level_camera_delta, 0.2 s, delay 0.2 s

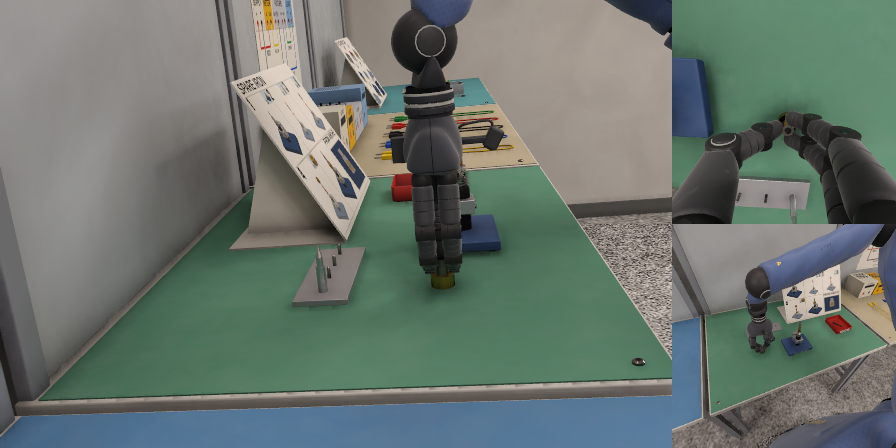R 102 296 892, 1 100 0, -14 0 -99, 1, tips 0 -12 177, 15 11 178, -15 11 178. Base. Camera 337, -3 26 96, 99 11 0

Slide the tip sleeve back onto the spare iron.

R500491500500500500499t500504498i500498499m500498499 B500500500
